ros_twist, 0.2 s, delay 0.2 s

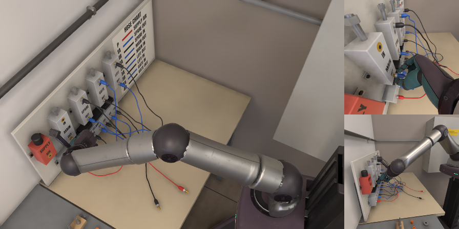R 771 -59 191, 63 -22 -75, -37 -93 -4, 8, tips 17 31 125, 19 64 126, 7 44 64, -10 42 57, -22 41 52. Base. Camera 245 508 1280, 16 -57 -80, -96 -27 0

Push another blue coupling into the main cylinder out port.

twist: {linear: {x: -0.021, y: 0.005, z: -0.008}, angular: {x: -0.04, y: -0.79, z: -0.05}}
gripper: {position: 0.008}
thumb: {thumb_x: 0.000, thumb_y: 0.000, thumb_z: 0.000}
index: {index_x: -0.006, index_y: -0.005, index_z: -0.005}
middle: {middle_x: 0.003, middle_y: -0.001, middle_z: 0.005}
ring: {ring_x: 0.000, ring_y: 0.000, ring_z: 0.000}
little: {little_x: 0.004, little_y: -0.011, little_z: 0.013}
cmd_vel: {linear: {x: 0.000, y: 0.000}, angular: {z: 0.00}}
